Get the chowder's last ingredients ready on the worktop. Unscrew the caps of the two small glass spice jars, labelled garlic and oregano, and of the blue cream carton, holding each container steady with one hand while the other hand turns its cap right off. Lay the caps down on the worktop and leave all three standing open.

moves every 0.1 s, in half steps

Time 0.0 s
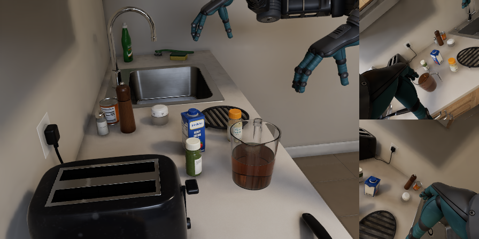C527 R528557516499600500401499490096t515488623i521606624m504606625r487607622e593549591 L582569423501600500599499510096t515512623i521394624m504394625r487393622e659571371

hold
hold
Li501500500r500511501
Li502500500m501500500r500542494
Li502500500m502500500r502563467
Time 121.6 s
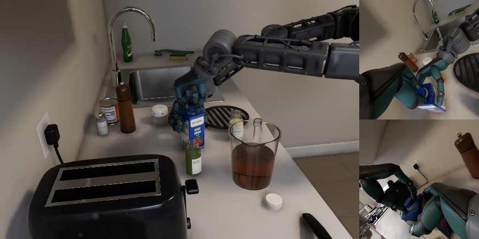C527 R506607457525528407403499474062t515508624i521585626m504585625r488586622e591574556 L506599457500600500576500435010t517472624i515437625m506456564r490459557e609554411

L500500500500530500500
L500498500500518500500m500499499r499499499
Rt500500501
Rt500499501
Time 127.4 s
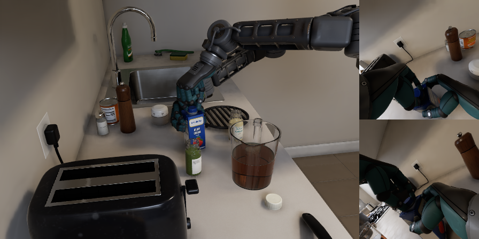C527 R506608458526528407404498473047t515511624i522573625m504573625r488573622e591575555 L505598459500600501586500551005t508469623i518444623m506455563r489457556e606542425

R500510500m501489496 Lt510467486i503528485
Lt499477490i504521489
Lt499477490
Lt497502504i498492505m500501511r501503510
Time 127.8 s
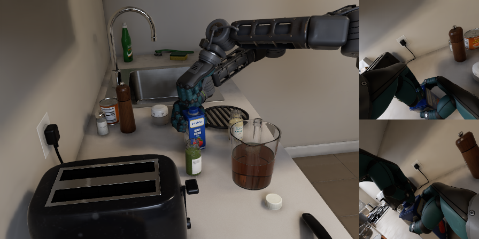C527 R506608457525528407404498473047t515510624i522573625m505572625r488572622e591575555 L505598459500600500583501555000t517460621i518451621m506455563r489457556e606542427

Lt498501503i499494504
Lt498503502i499496503
L502502500500500500500t499503500i500501501
Lt499495499i500503499
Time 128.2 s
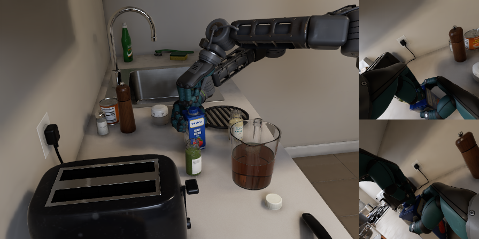C527 R506608457525528407404498473047t516510624i522573625m505572625r488572622e591575555 L505598459500600500583501555000t516462624i517448625m506456574r490460566e606542427

Lt501480493i503515493m500500498r500500498
Lt503468485i505526484m500500497r500500497
Lt504466482i505529481m500500497
L501502496500502500500t504469483i502526482m500500498r500500498
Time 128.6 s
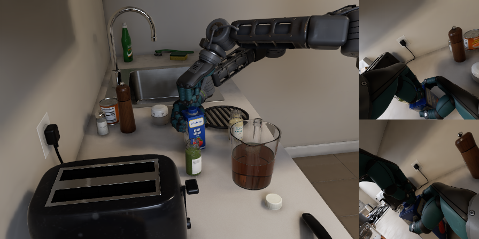C527 R506608457525528407404498473047t516511624i522573625m505573625r488572622e591575555 L505598460499600500583501555000t514459623i519452624m506456571r490460563e606542427

L501502496500512498500t503485492i502512492m500501500r499500500
L503502496498522498500t502509499i499486501m500500503r500500502
L505500495498534498500t501523501i499473503m500501503r500500503
L507500495500544500500t500523501i499474503m500500502r500500503
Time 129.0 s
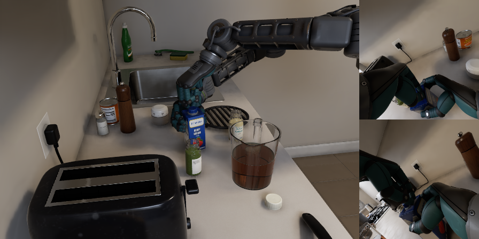C527 R506608457525528407404498473047t516511624i522573625m505572625r488572622e591575555 L506598460500600500590500543003t515467623i516440624m506457573r490460565e607542423

L509500497500552500500t499516501i499480502m500500501
L508502499500556500500i499494500e514506454
L509500497500562500500t500501501i499500500e516508454
L507502493502564500500
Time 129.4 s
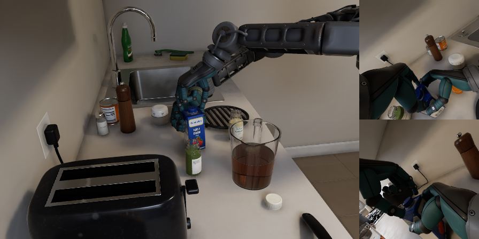C527 R506608458525528407404498474047t516510624i522573625m505572625r488572622e591575555 L507598459501600499599500511028t514483624i515422626m506457574r490460566e610543414

L504502491502566500500i500502500
L502504490502566500500t500499500
L500502490500566502500i500501500
L498504487500566502500
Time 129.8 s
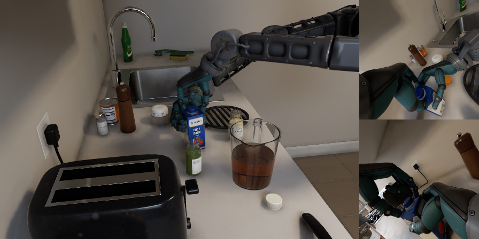C527 R506608458525528407404498474047t516510624i522573625m505572625r488572622e591575555 L507598457500600500592500460026t514482624i515424626m506457574r490460566e611550408

L496504491500562500500t501499500i500501500
L495504493500554500500
L498502498500544500500
L500502498500534502500
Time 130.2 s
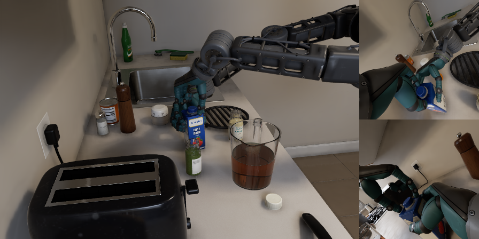C527 R506608458525528407404498474047t516510624i522573625m505572625r488572622e591575555 L507599456501600500570500429025t515481624i515425626m506457574r490460566e608556414

hold
L500500500500506500500
L500500500
hold
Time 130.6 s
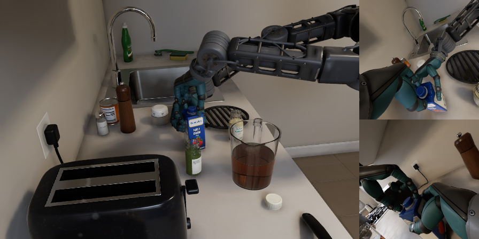C527 R506608458525528407404498474047t516510624i522573625m505572625r488572622e591575555 L506599456500600500564500423025t515481624i515425626m506457574r490460566e607557416

Lt500495500i500506500
hold
L502500502t500495500i500507500
Lt500496500i500507500
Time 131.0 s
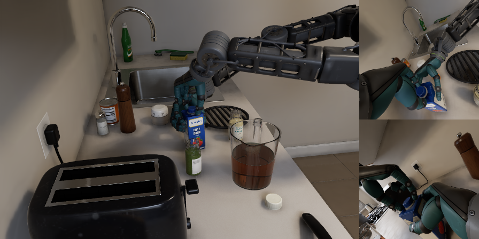C527 R506608458525528407404498474047t516510624i522573625m505572625r488572622e591575555 L507599456500600500564500423018t515477625i515431626m506457574r490460566e607557416

L502500502t500496500i500507500
Lt500495500i500502500
L502502500t500495500i500501499
Lt500492498i501513497r500500499
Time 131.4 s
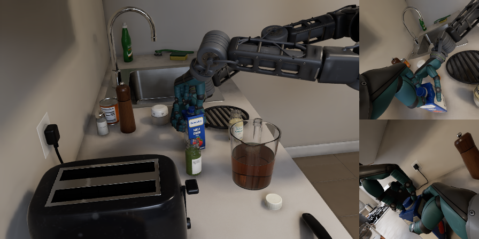C527 R506608458525528407404498474047t516510624i522572625m505572625r488572622e591575555 L507599457500600500564500423013t515473625i515433626m506457574r490460566e607557416

Lt501480493i504527491m500500497r500500497
Lt503468486i507537483
Lt504465484i507537481m500500497r500500497
L502502500498492500500i507537481m500500497r500500497e501490492
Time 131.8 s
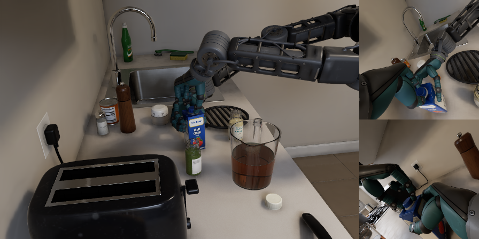C527 R506608458525528407404498473047t515510624i522572625m505572624r488572622e591575555 L506599457500600500564500423009t514471624i515437626m506456571r490460564e607557416

L504502501500464500500i507537481m500500497e517482460
L504502501502440500500m500500497r500500497
L506502501506426503500t507466485m500500497
L504504503506424503500t511466485m500500497r500499497
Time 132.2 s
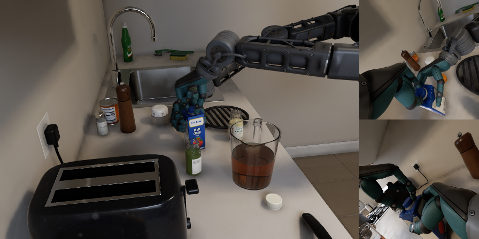C527 R506608458525528407404498473047t515510624i522572625m505572624r488572622e591575555 L507599457499600501583501444009t509471623i516437626m507456568r490460560e610553408

L504504503505424505500e512454488
L502504502505424505500t517465485m500500497r500499498
L502506502505422505500
Ri499481495 L501506504508422503500t520465485i505534482m500499498r500499498
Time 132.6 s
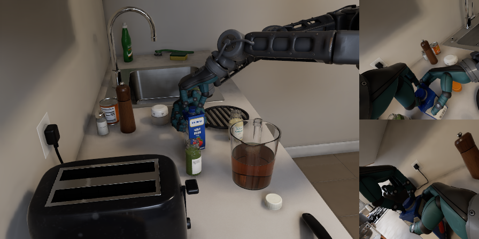C527 R506608458525528407404498473047t514510624i522571625m505572624r488572622e591575555 L507599457493600503600507500006t502470622i517440625m507456564r490458557e612545408

L499506504507424505500t523465485i505532483e486476542
L500506502505432505500t527465485m500499499r500499499
Rt501540490 L500506500503458505500t531465485i505529484r500499500
Lt518470488i505530483
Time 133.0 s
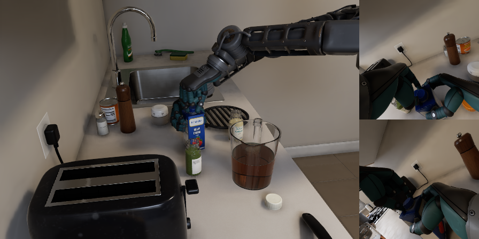C527 R505608458525528407404498474047t514509624i523571625m505572624r488572622e591575555 L506598456488599503590509543001t504465621i516443624m507455563r490457556e610541415

L502508511
Rt503540490i498480494m499491498 Lt506479490i505526486
L502500498500500500500
L504502499
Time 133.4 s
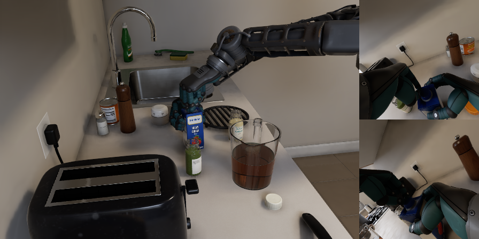C527 R505608459524528407403497474047t515509624i522571625m504571624r488571622e591575556 L505599456487599503589510544000t510454618i517449623m507455562r490457556e610541414

Lt508481491i505527484
Lt508480491i505527484
hold
Lt509479490i506528484
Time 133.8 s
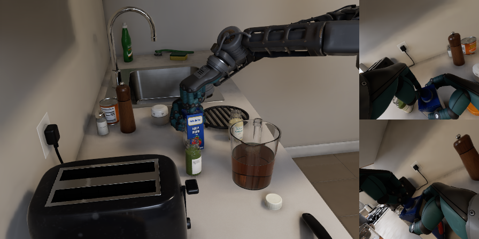C527 R505608458524528407404497474047t515509624i522571625m504571624r488571621e591575556 L505598455487599503589510545000t510454619i518451623m507455562r490457556e610541414

Li506528483
L505504515500504498500t508485492i505522487m500500501r500500501
L506506521501508496500t506503500i502501498m500502504r500502504
L506506523501514496500t504524504i499479503m500503507r500500506
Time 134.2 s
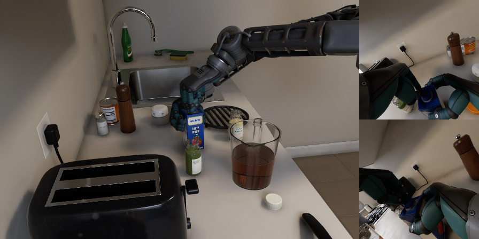C527 R505608459524528407404497474047t515509624i522571625m504571624r488571621e591575556 L505598455488599502589510544000t509454619i517450624m507456564r490457557e610541414

R507512493 L505506519500520498500t503530505i499473503m500501510r500502508
L506504513498530498500t503533505i498474502m500500506r500502506
R508510489 L506504509496540497500t507529503i499489500m500499504
R507510493 L505506507497550495500t511521501
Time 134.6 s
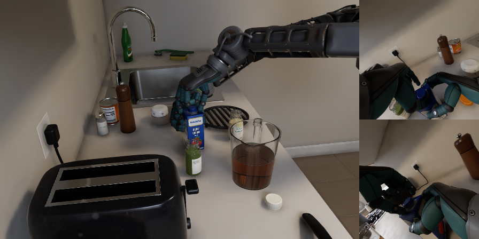C527 R506608457525528407404497473047t515510624i522571625m504572624r488572621e591575555 L506599457490599503596509526029t512484624i516422626m507457573r490460565e611543411

L502500498497556495500t504503501i499502500r500500501e511512472
R502510500t502540491m501490497r499495499 L500496498496564497500t500494501
L501498496494568497500t498491500
L500500498494570497500t499494500i499501499
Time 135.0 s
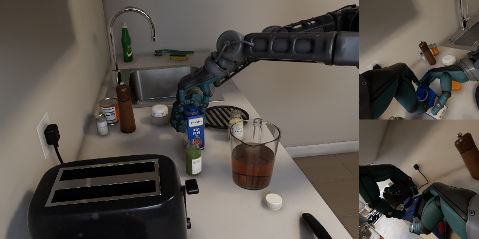C527 R506608457524528407404497474047t516510624i522571625m505572624r488572621e591575555 L506599457495600503598506483030t515485624i515424626m507457574r490460566e612547406

R502510502 L500500498494572497500t500497500i500501499
L502502498494570497500
L502504500494566497500
L500504502496556497500
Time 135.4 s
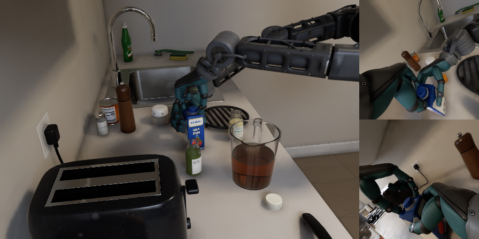C527 R506608458524528407404497474047t516510624i522571625m505572624r487572621e591575555 L506599456499600501579502439026t515482624i515425625m507457574r490460566e609555410

L500504502496544497500
Rt500540490 L502502500498528500500
L502500500498514500500
R504512501
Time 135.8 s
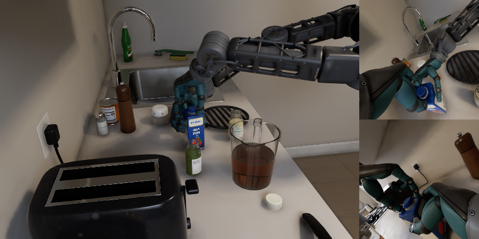C527 R506608457524528407404497474047t516510624i522571625m505572624r487572621e591575555 L506599457500600500564500423026t515482624i515425625m507457574r490460566e606557417

hold
R502510502
hold
L502502500
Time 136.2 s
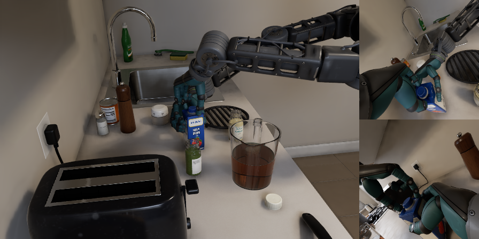C527 R506608458524528407404497474047t516510624i522571625m505572624r487572621e591575555 L506599457500600500564499423026t515482624i515425625m507457574r490460566e606557417

L502504500
hold
hold
L502502500
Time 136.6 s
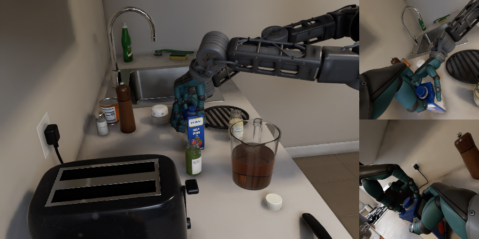C527 R506608458524528407404497474047t516510624i522571625m505572624r487572621e591575555 L506599457500600500564499423026t515482624i515425625m507457574r490460566e606557417

hold
Lt500496500i500504500
L504500501
L506498501t500496500
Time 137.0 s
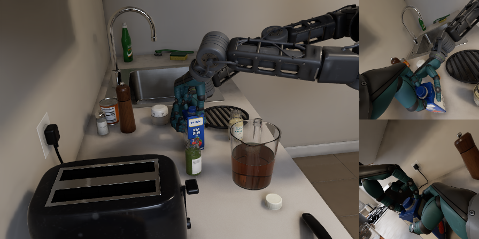C527 R506608458525528407404497474047t516510624i522571625m505572624r487572621e591575555 L506599457500600500564500423024t515480624i515426625m507457574r490460566e606557417

R504512501 Lt500496499i500505499r500500499
Rt499540490r501495499 Lt501488498i501512498m500500498r500500497
R502510502 Lt501481495i502519495m500500497
Lt500499500i500501500m499500501r500500501
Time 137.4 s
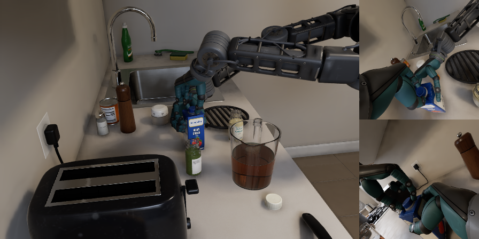C527 R506608458525528407404497474047t515510624i522571625m505572624r488572621e591575555 L507599457500600500564500423011t515471623i515434624m507457572r490460564e607557416

Lt500507501i500494501
R502510502 Lt500508502i500493501m500500502
L504500503i500494501
L506500503t500501500i500499500
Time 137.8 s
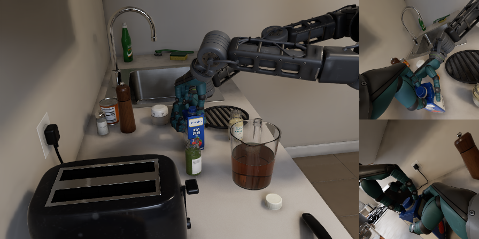C527 R506608458525528407404497474047t515510624i522571625m505572624r488572621e591575555 L507599457500600500564499423021t515479625i515428625m506457574r490460566e607557416

hold
hold
L502502502
hold
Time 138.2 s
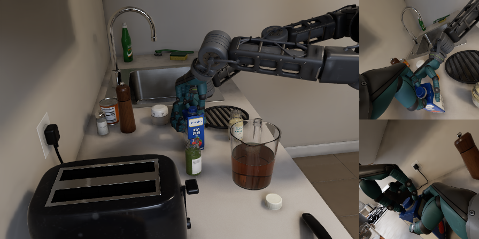C527 R506608458525528407404497474047t515510624i522571625m505572624r488572621e591575555 L507599457500600500564500423020t515478624i516428625m507457574r490460566e607557415

hold
Lt500499500
L502500502t500496500i500504500e504492499
L504500503
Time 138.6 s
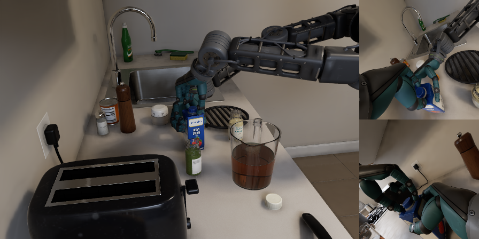C527 R506608458525528407404497474047t515510624i522571625m505572624r488572621e591575555 L507599457500600500564500423018t515477624i516429625m507457574r490460566e607556415

Lt500496500i500504500
L502502500500498500500t500497500i500504500
Lt500497500i500504500
L502502500500498500500t499497500i499500500
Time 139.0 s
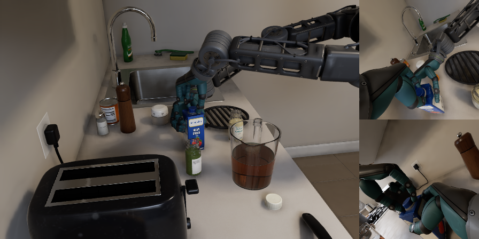C527 R506608458525528407404497474047t515510624i522571625m505572624r488572621e591575555 L508599458500600500564500423012t515473624i516433626m507457574r490460566e607556415

Lt500495499i500506499
L502500498500498500500t501484495i502518494m500500498r500499498
Lt503474490i505528489m500500497r500500497
L500500498500498500500t503471488i505531487m500500497r500500497
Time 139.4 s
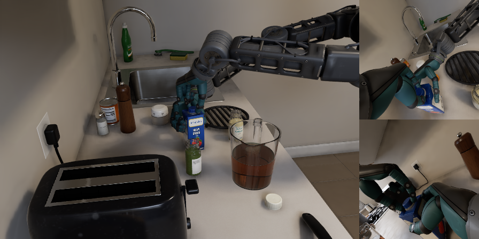C527 R506608458525528407404497474047t515510624i522571625m505572624r488572621e591575555 L508599458500600500565500424009t515470624i516435625m507457573r490459565e608556414

L500500500t503470487i503532485m500500497r500500497
Lt503469486i500532484m500500497r500500497
Lm500500497r500500497
Lt505468486m500500497r500499497
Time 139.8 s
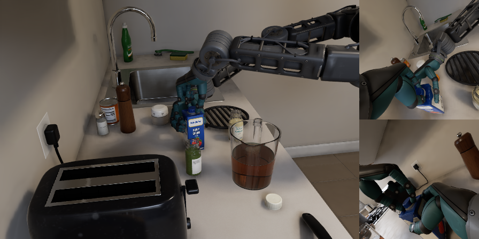C527 R506608457524528407404497474047t515510624i522572625m505572624r488572621e591575555 L508599458500600500566500425008t515469624i516436625m507457569r490460561e608556414

Lt504475491i504525490r500500498
Lt501491498i501509498m500500501r500500501
Lt500501500i499499500
Lt499503500i496497500
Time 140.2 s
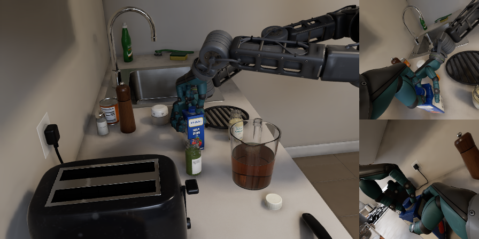C527 R506608457525528407404497474047t515510624i522572625m505572624r488572621e591575555 L508599457500600500566500425009t516470624i519435626m507457567r490459559e608556414

Lt499503500i499497500
Rt498540490m500489497r500495499 L500500498
L499500496
L498500498
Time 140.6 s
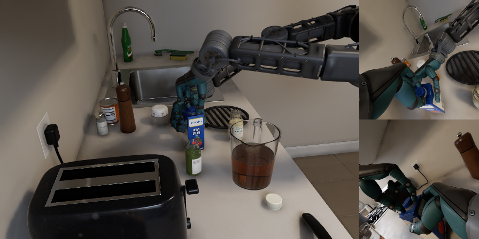C527 R506608458525528407404497474047t515510624i522572625m505572624r488572621e591575555 L507599457500600500566500425014t515474624i517431626m507457568r490459560e607556414

Li500501499
hold
hold
Lt500496500i498502500m500500506r500501506
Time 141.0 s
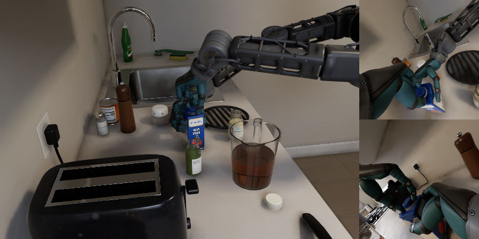C527 R506608457525528407404497474047t515510624i522572625m505572624r488572621e591575555 L507599457500600500566500424014t515474624i517432625m507457568r490459560e607556415

hold
Lt500496500i499499500
Lt501495499i501505499
Lt502482494i503518495m500499498r500499498
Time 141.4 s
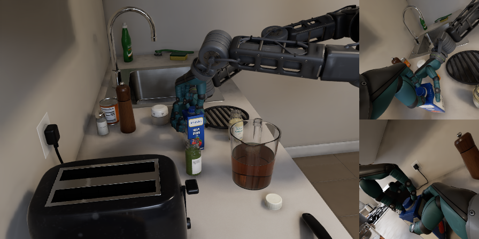C527 R506608458525528407404497474047t515510624i522572625m505572624r488572621e591575555 L507599457500600500566500424012t515471624i515431625m507457574r490460566e607556415

Lt504469487i505530488m500500497r500500497
Lt504467485i505532486m500500497r500500497
Lt504467485i506532486m500500497r500500497
Lm500500497r500500497
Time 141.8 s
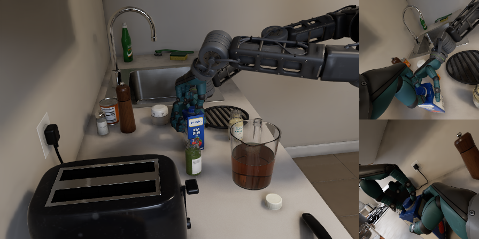C527 R506608458525528407404497474047t515510624i522572625m505572624r488572621e591575555 L507599457500600500566500425008t515469624i515434625m507456570r490460563e607556415

Lm500500497r500500497
Lm500500497r500499497
hold
Lm500500497r500499497
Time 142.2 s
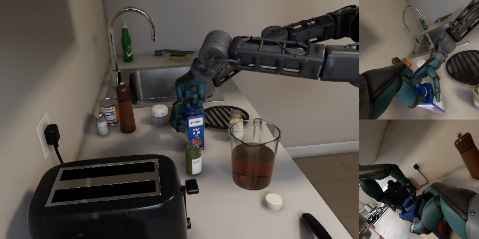C527 R506608458524528407404497474047t515510624i522572625m505572624r488572621e591575555 L507599457500600500566500425008t516469624i515434625m507456567r490459559e607556415

hold
hold
Lt511469486i506533486m500500498r500499499
Lt514469486
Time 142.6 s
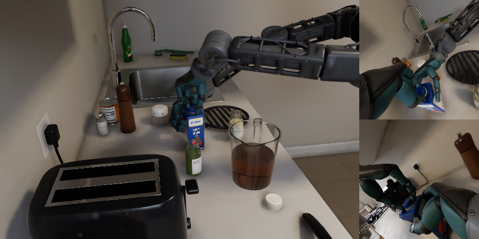C527 R506608458525528407404497474047t515510624i522572625m505572624r488572622e591575555 L507599457500600500566500425008t517469624i515434625m507456564r490458557e607556415

Li506532486
hold
hold
hold
